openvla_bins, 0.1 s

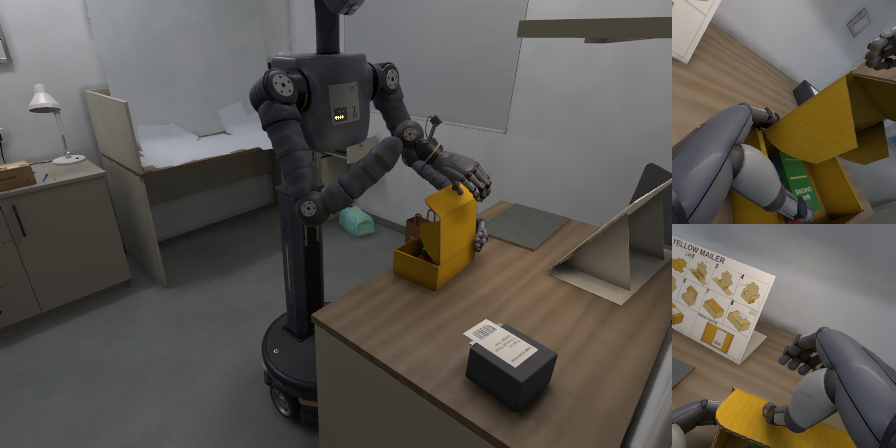R 354 -86 1059, 45 72 52, 71 7 -70, 51, tips 16 14 124, 21 80 125, 4 81 125, -13 81 122, -28 83 109. L 356 27 1179, -73 44 -52, -67 -37 64, 96, tips 15 12 122, 21 -106 124, 4 -106 125, -12 -107 121, -28 -104 102. Base. Camera 1442, -1 -90 -43

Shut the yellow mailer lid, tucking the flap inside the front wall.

123 131 135 134 126 133 139 128 128 128 128 128 128 128 128 128 128 128 128 128 128 128 128 128 128 128 128 128 253 128 128 128 128 128 128 128 128 128 128 128 128 128 128 128 128 128 128
